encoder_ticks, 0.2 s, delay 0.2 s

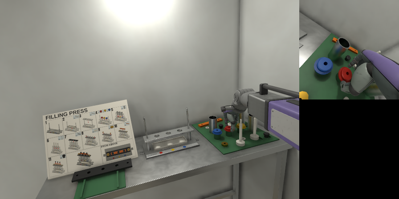R joints 13 87 98 2 -49 -3, 727 -129 916, 0 0 -100, 99 -17 0, 25, tips 15 17 122, 15 78 123, 6 36 87, -9 32 79, -19 33 71. Torso joints 650. Base. Camera 8 356 1366, 95 -12 -29, -16 -98 -14
2190,3033,98,2073,1486,2009,25,15,17,122,15,78,123,6,36,87,-9,32,79,-19,33,71,650,0,0,2048

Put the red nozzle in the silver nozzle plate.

2190,3032,98,2073,1487,2009,23,15,20,122,15,75,123,6,37,87,-9,31,78,-18,33,71,650,0,0,2048
